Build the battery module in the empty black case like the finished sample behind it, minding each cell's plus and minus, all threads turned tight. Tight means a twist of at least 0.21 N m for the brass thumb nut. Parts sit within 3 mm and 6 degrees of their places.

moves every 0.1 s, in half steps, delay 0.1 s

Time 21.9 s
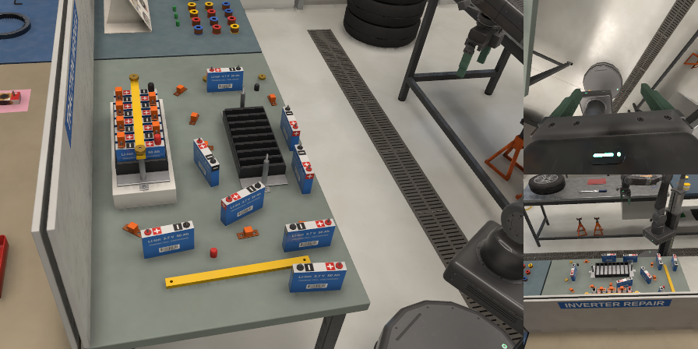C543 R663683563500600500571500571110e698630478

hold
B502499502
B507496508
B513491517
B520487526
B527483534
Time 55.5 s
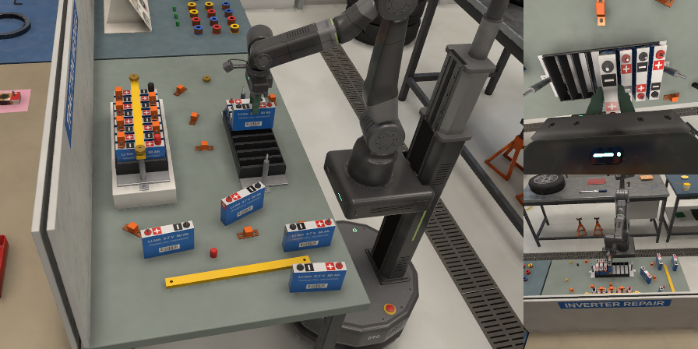C543 R513737571500600503479497598026e594632559

hold
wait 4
R504496500
hold
hold
R502494498
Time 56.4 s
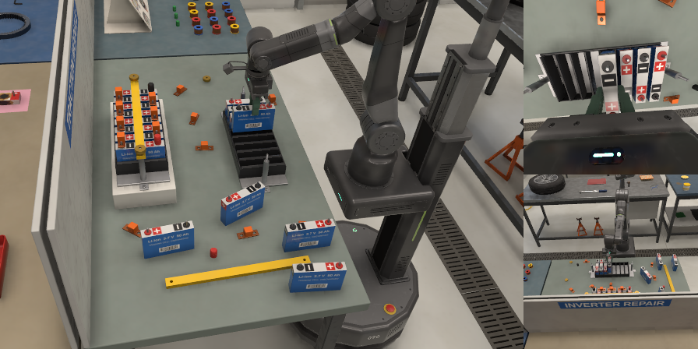C543 R514737571499600503477497597026e593632559

hold
R502498500
R502506500
R502514500
R502522500
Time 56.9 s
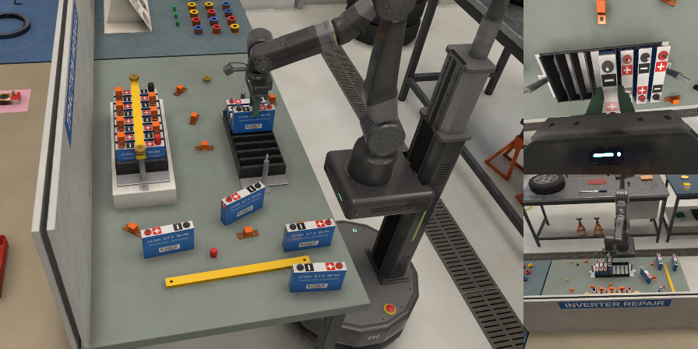C543 R514739571500600503478497597026e593632558

R500526500
R502528500
R502526500
R502522500
R502518500
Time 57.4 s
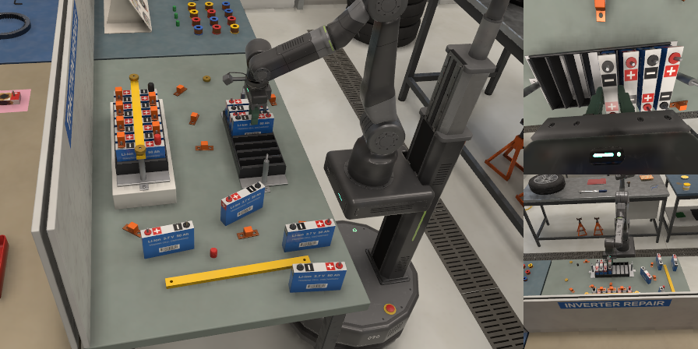C543 R513747571499600503478497597026e588633558

R502516500
R502512500
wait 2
R502502500500500500510
R502502500500500500504
hold
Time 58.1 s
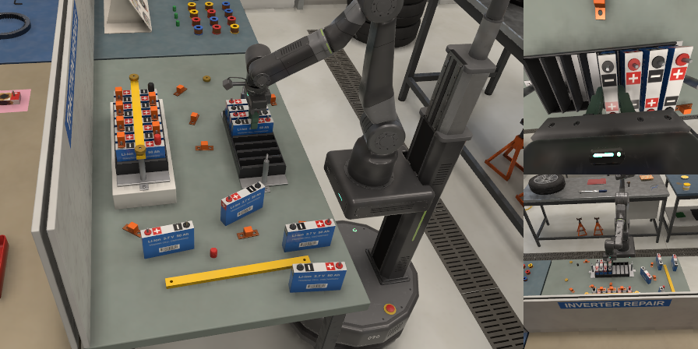C543 R514750571499600503477497597026e585634558

hold
hold
hold
R502498500
R502480498
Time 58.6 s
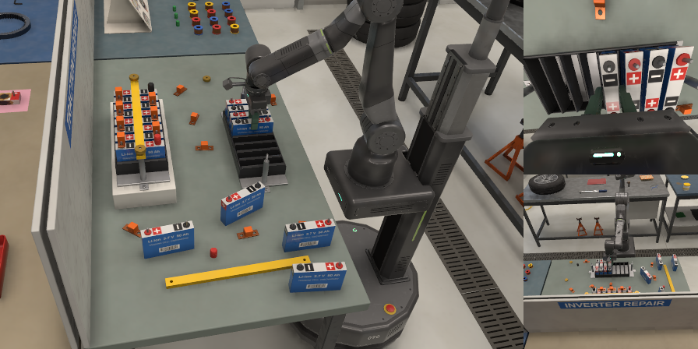C543 R514751571499600503478497597030e585634558

R502458494500500500510
R499448470500496500500
R497454440500490500500
R494472408500486500500
R493488388498482500500
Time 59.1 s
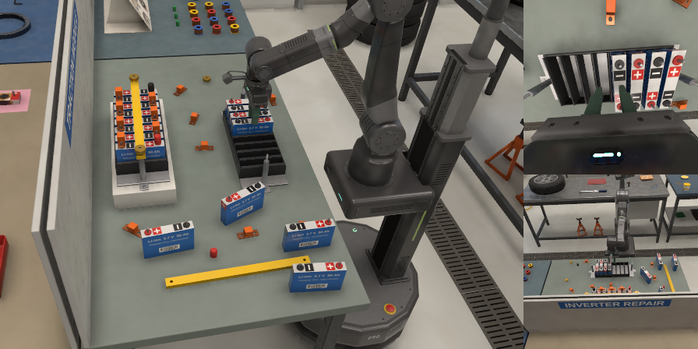C543 R513741564499600503474497597030e591632557

R493496380498480500500
R493498380498480498500
R493500380498482498500
R491500378498482500500
R493500378498480500500
